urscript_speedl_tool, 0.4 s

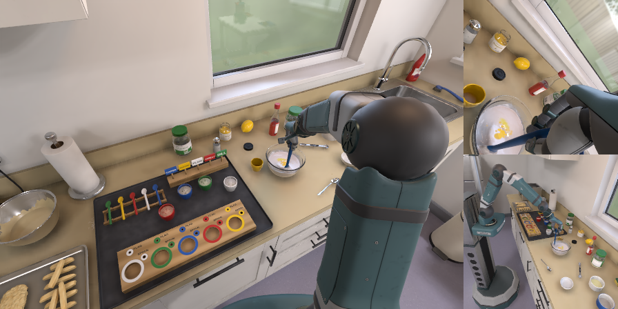R 230 560 621, 17 98 6, -11 -4 99, 1, tips 15 34 124, 24 51 125, 5 48 125. Base. Head -2 44. Camera 752, 0 70 71, 100 0 0

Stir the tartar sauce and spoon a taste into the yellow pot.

speedl(in_tool([-0.117, 0.146, 0.016, 0.03, 0.00, 0.12]), a=5)
rq_move(255)
set_thumb([0.000, 0.000, 0.000])
set_index([0.000, 0.000, 0.000])
set_middle([0.000, 0.000, 0.000])
set_base([0.000, 0.000, 0.000])
set_head([0.00, 0.00])
